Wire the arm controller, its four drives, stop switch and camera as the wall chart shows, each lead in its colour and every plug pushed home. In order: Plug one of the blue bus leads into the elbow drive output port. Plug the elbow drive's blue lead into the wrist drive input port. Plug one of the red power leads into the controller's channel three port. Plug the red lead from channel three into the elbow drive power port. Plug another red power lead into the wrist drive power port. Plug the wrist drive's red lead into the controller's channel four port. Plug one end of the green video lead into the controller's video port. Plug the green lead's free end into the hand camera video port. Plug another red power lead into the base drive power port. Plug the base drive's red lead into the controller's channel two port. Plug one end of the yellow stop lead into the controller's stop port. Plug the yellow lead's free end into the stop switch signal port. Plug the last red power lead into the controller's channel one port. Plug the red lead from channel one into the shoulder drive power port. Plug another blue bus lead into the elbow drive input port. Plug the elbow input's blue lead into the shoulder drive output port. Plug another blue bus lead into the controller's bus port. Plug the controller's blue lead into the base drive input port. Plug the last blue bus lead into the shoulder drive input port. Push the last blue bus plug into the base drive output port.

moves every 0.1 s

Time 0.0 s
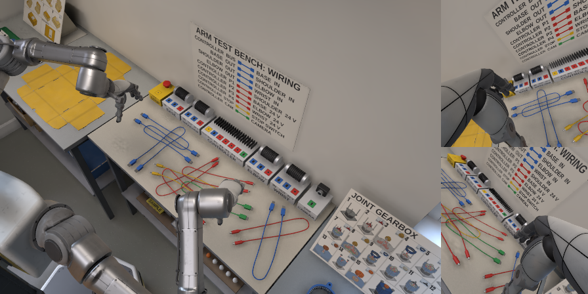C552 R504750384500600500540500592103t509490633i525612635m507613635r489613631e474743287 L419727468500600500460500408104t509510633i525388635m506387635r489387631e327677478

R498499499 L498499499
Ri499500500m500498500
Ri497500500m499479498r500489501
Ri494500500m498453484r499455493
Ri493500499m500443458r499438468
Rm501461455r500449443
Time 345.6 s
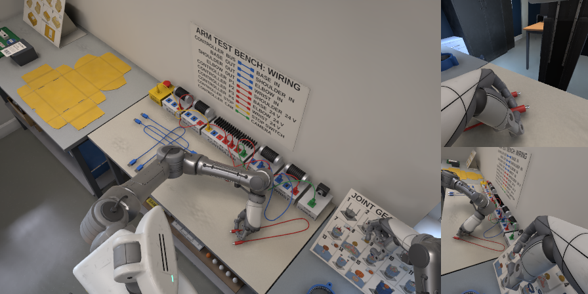C552 R604735344466594497492500600010t517532622i518569623m507547580r489543571e598722245 L516812389452587491482501598000t518460621i519439623m507452568r489454560e453761434

L497471504501499498500t501487495i502513494r499499499
L495464510502498494500t501486495e489480513
L494459516502497490500t501486495e480476517
L491459524502496486500t502483493i504516491m500500501r500500501
L488462531503496484500t502480491i504519488
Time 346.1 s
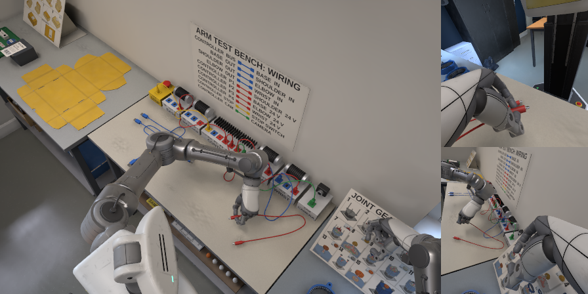C552 R604735344466594497492500600010t517532622i518569623m507547580r489543571e598722245 L514795394464593492478500598000t518460622i519438623m507451567r488454559e443750442

L487468536504496484500t503477489i505522486
L488475537504495484500t503474487i506524484
L488480538505495484500t503471484i506526481
L487484538505495483500t503471485i506526482
L487489538506495483500t503471485
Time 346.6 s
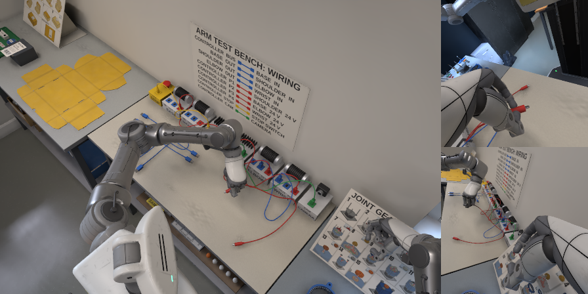C552 R604735344466594497492500600010t517532622i518569623m507547580r489543571e598722245 L509779417499600499468500595000t518460622i519439622m507451568r488454560e420743447

L487492537506496484500t503474487i505524485
L488494537506496484500t503475487i505523485
L488495536507495484500t502480490i504519489m500500499r500499499
L488497536508495484500t502477489i504521487
L488499536508495484500t503474486i505524484e467500492
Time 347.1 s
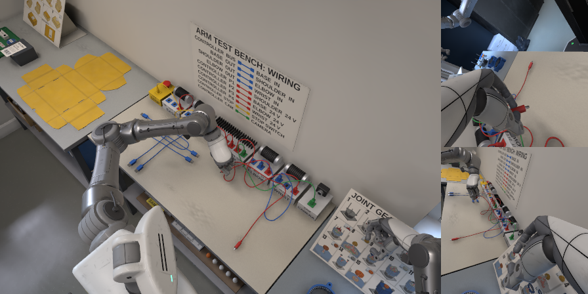C552 R604735344466594497492500600010t517532622i518569623m507547580r489543571e598722245 L505776436526596511461500592000t518460622i519439623m507451567r488453560e399743445

L488500537508495484500t504471484i506526482m500500501r500501501
L488500537508495484500t504470483i506527480
L489502538508495484500t504470483
L490503539509495484500t504470483i506527481
L490505540509495484500t504470483
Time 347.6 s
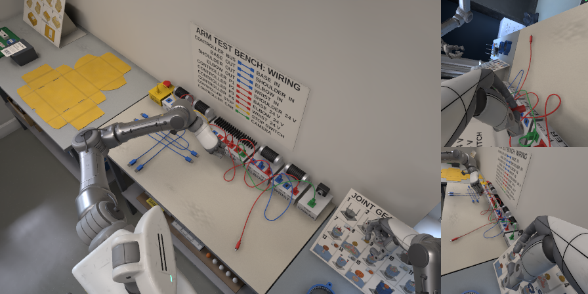C552 R604735344466594497492500600010t517532622i518569623m507547580r489543571e598722245 L500776460554579529452500588000t518460622i519439622m507451568r488454560e383746439

L491507541509495485500t504470483
L492510543510495485500t504470483
L493514544510495485500t504470483
L496518542509495487500t504470483
L499522537508496489500t504470483
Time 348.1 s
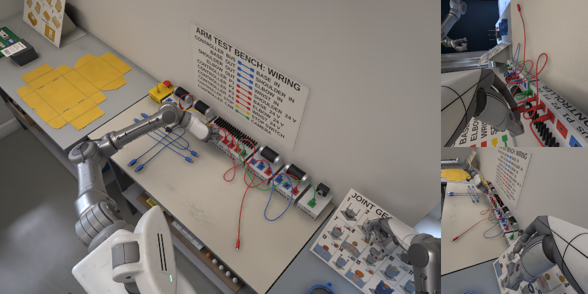C552 R604735344466594497492500600010t517532622i518569623m507547580r489543571e598722245 L497782485570555546445500583000t518460622i519439623m507451568r488454560e380759433

L502523527506497493500t504470483
L504522519504498496500t504470483
L505517511t504470483e514509501
L504513506t504470483
L502506502500499500500t504470483
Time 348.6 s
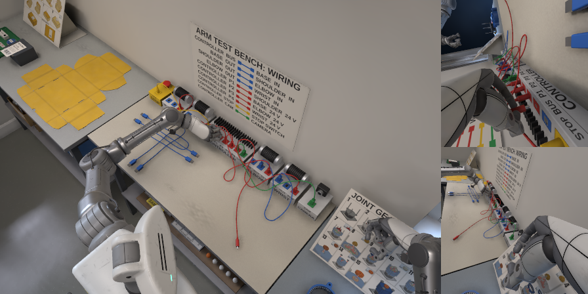C552 R604735344466594497492500600010t517532622i518569623m507547580r489543571e598722245 L499793496572547551442500582000t518460622i519439623m507451568r488454560e387767432

Lt503474486i505524485m500500499r500499499
Lt502479490i504519489m500499498r500499498
Lt502484493i503514493
Lt501487494i502512494
Lt501486494m500501501r500500501
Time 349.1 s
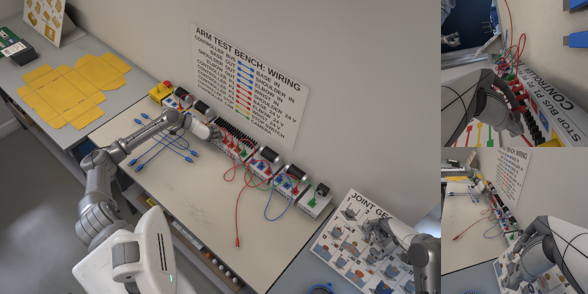C552 R604735344466594497492500600010t517532622i518569623m507547580r489543571e598722245 L499793496572547551442500581000t518460622i521439623m507450566r488453559e387767432

Lt501486494
L500499499t502486494
hold
Lt501486494
Lt501486494
Lt501486494
L500500500499500499500t501486494
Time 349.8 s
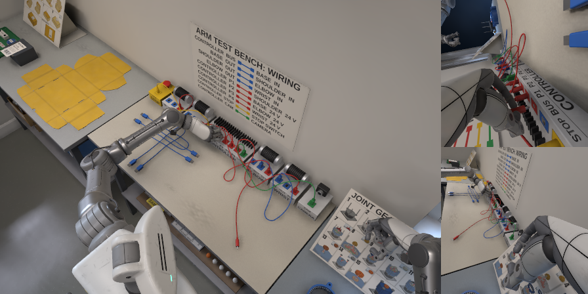C552 R604735344466594497492500600010t517532622i518569623m507547580r489543571e598722245 L499793496572547551442500581000t518460622i519439623m507451567r488453560e387767432

L501502501498500497500t501486494
L501503501498500497500t501486494
L500503500t501486494
L499502499t501486494
L499502499t501486494
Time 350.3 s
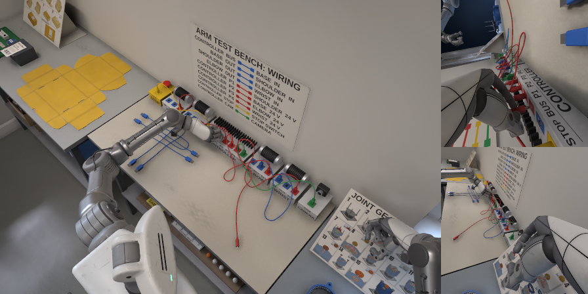C552 R604735344466594497492500600010t517532622i518569623m507547580r489543571e598722245 L500795497573546550442504581000t518460622i519439623m507451567r488453560e388769431

L499503499t501486494
L499504500t501486494
L499503500t501486494
Lt502484493i503514493
Lt502481491i503517491
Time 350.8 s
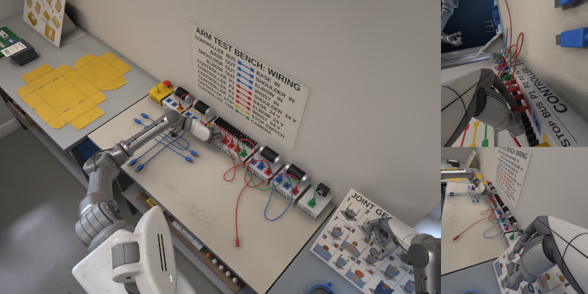C552 R604735344466594497492500600010t517532622i518569623m507547580r489543571e598722245 L500796497573546550442504581000t518460622i519439623m507451567r488453560e389770431

Lt502478489i504520488
Lt503475487i503523485
Lt504472485i503525483
Lt504469483i505527481
Lt504470483
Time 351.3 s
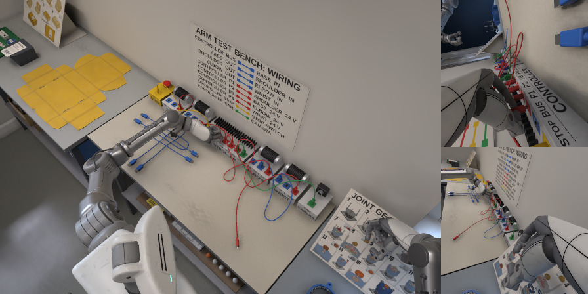C552 R604735344466594497492500600010t517532622i518569623m507547580r489543571e598722245 L500796497573546550442504581000t518460622i519439623m507451567r488453560e389770431

Lt504470483
L499500499t504470483i506527481
L499497499t504470483
L499495499t504470483
L500494499t504472485i506525484
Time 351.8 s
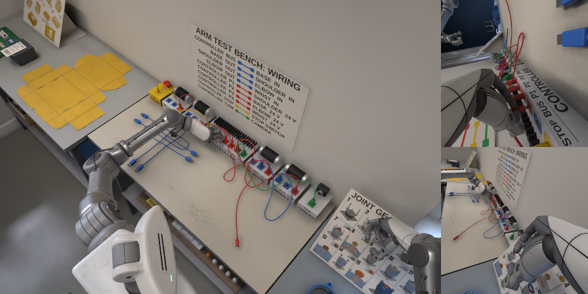C552 R604735344466594497492500600010t517532622i518569623m507547580r489543571e598722245 L500796497573546550442504581000t518460622i519439623m507451567r488453560e389770431

L499495499t503477488i504520488m500499499r500500499
L499497499t502483492i503515492m500499498
Lt502486494i502512495m500500499
Lt502486494m500500501
Lt502486494r500500501
